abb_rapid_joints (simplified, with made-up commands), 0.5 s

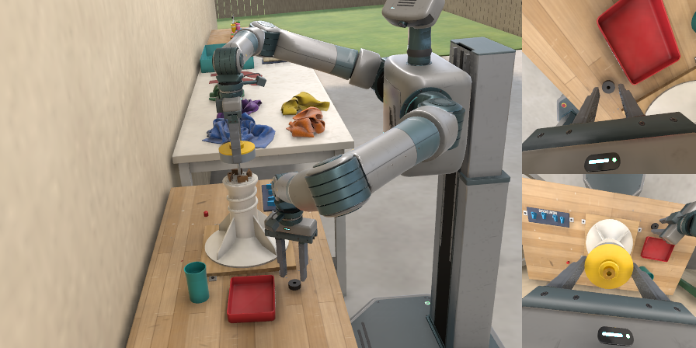R joints 110 12 -95 91 -70 89 -102, 574 32 323, 0 0 -100, 0 100 0, 103. L joints 96 51 -121 130 75 -67 145, 446 257 47, 0 0 -100, 90 -44 0, 46. Torso joints 637. Base. Camera 495 1434 869, 1 -91 -41, -100 2 -8
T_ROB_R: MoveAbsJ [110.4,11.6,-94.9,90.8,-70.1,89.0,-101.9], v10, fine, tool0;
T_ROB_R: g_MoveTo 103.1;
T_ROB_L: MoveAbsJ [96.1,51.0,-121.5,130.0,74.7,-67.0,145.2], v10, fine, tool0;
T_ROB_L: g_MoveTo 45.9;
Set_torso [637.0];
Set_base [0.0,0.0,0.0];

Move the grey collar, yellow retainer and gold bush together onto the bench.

T_ROB_R: MoveAbsJ [112.9,21.2,-94.9,93.5,-68.5,92.2,-108.3], v200, fine, tool0;
T_ROB_R: g_MoveTo 93.1;
T_ROB_L: MoveAbsJ [108.7,44.3,-113.6,126.4,94.8,-73.9,140.8], v300, fine, tool0;
Set_base [0.0,-0.1,0.0];
